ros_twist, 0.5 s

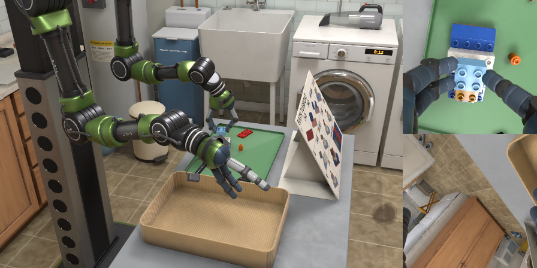R 676 -381 1058, 72 1 -69, -59 53 -60, 126, tips 0 -75 146, 12 74 147, -12 74 147. L 441 166 893, -3 1 -100, 98 20 -3, 25, tips 0 21 144, 12 -21 146, -12 -21 146. Base. Camera 871 -1201 1676, -30 82 -49, 94 33 -3

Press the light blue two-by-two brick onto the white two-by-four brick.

right_twist: {linear: {x: 0.000, y: 0.000, z: 0.000}, angular: {x: 0.00, y: 0.00, z: 0.00}}
right_gripper: {position: 0.126}
right_thumb: {thumb_x: 0.000, thumb_y: 0.000, thumb_z: 0.000}
right_index: {index_x: 0.000, index_y: 0.000, index_z: 0.000}
right_middle: {middle_x: 0.000, middle_y: 0.000, middle_z: 0.000}
left_twist: {linear: {x: 0.000, y: -0.003, z: -0.032}, angular: {x: 0.00, y: 0.00, z: 0.00}}
left_gripper: {position: 0.011}
left_thumb: {thumb_x: 0.000, thumb_y: 0.000, thumb_z: 0.000}
left_index: {index_x: 0.000, index_y: 0.000, index_z: 0.000}
left_middle: {middle_x: 0.000, middle_y: 0.003, middle_z: -0.001}
cmd_vel: {linear: {x: 0.000, y: 0.000}, angular: {z: 0.000}}
